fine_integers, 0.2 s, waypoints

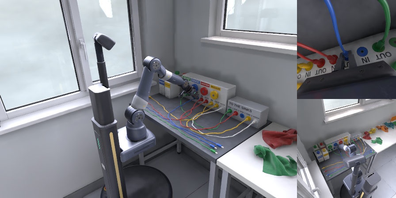R 641 -22 58, 66 -2 -75, 3 100 0, 14. Base. Camera -580 -1111 812, 51 75 -42, 81 -59 -6
64138,-2191,5770,397,24256,-87,1427,0,0,0

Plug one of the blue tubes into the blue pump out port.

65817,-2307,5795,401,23883,-66,0,-7,-6,-1
